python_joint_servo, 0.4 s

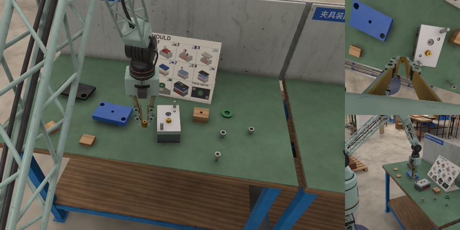R joints 4 45 109 2 27 -17, 761 -50 123, -1 2 -100, 19 -98 -2, 20. Torso joints 253. Base. Camera 11 -265 943, 69 9 -71, 15 -99 2
arm.servo_j([0.076, 0.777, 1.903, 0.034, 0.475, -0.296])
arm.gripper.move(0.020)
torso.move(0.253)
base.move(0.000, 0.000, 0.000)

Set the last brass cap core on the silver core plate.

arm.servo_j([0.136, 0.823, 1.725, 0.013, 0.591, -0.336])
arm.gripper.move(0.014)
